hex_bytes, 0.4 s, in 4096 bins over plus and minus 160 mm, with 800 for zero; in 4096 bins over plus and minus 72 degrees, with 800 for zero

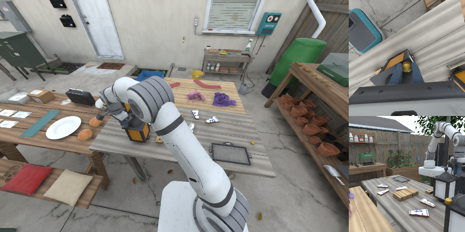R -314 561 462, 0 100 1, -83 0 56, 23. Base. Camera 760, 0 72 69, 100 0 0

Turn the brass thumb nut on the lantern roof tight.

7FA800802802803D4BD71800800800
